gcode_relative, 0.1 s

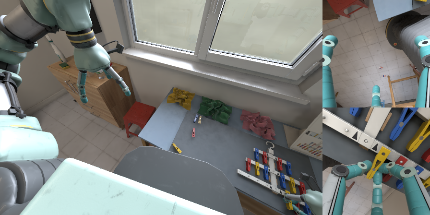R 244 -536 40, 2 9 -100, -22 -97 -9, 11, tips 0 -17 146, 8 8 144, -8 8 144. L 340 298 419, 0 0 -100, 0 -100 0, 142, tips 0 82 147, 71 -41 147, -71 -41 147. Base. Camera 98 20 676, 62 18 -76, 28 -96 0

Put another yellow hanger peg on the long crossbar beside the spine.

T1 G91 G1 X-0.1 Y-0.1 Z-1.7 A-0.2 B-0.1 C-0.2 S0.6
